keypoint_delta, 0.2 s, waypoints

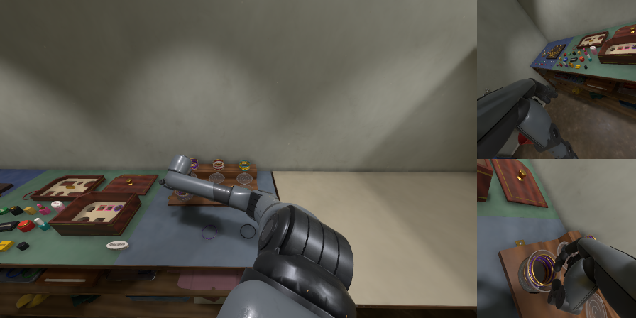R -264 561 600, 16 99 3, -49 5 87, 4, tips 17 32 107, 25 61 109, 6 43 75, -13 41 66. L -558 260 -83, 0 100 0, 87 0 -50, 96, tips 17 13 122, 29 -106 123, 6 -107 125, -18 -107 121. Base. Head -60 33. Camera 642, 0 55 84, 100 0 0

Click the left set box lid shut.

R511484530491501503486499511t500499500i500500500m500500500r500500499 L500500500 B500500500
